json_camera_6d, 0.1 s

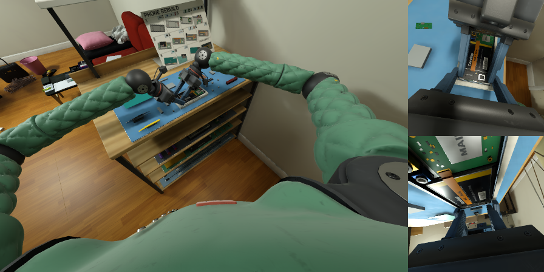R -125 -202 683, -60 75 27, 62 66 -43, 48. L -132 -191 687, 54 6 84, 62 66 -43, 75. Base. Camera 506, 0 -55 -83
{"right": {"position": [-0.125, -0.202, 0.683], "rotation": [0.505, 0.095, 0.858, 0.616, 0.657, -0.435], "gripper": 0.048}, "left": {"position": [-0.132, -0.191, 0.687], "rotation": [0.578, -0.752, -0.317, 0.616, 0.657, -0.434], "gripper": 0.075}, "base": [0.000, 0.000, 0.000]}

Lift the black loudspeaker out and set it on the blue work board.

{"right": {"position": [-0.125, -0.201, 0.685], "rotation": [0.505, 0.095, 0.858, 0.616, 0.656, -0.435], "gripper": 0.048}, "left": {"position": [-0.132, -0.187, 0.693], "rotation": [0.587, -0.750, -0.305, 0.616, 0.658, -0.433], "gripper": 0.070}, "base": [0.000, 0.000, 0.000]}
